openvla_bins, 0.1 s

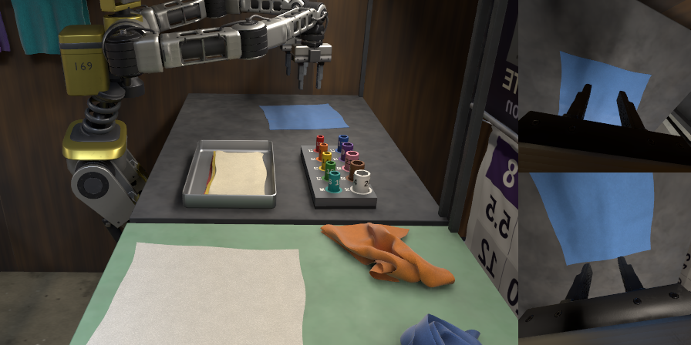R 154 -267 1485, -1 91 42, 99 -6 15, 44. L 126 -342 1649, -1 91 42, 99 -5 15, 44. Base. Camera 507, 1 -91 -42

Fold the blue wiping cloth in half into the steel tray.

128 132 130 128 128 128 102 128 131 129 128 128 128 103 128 128 128
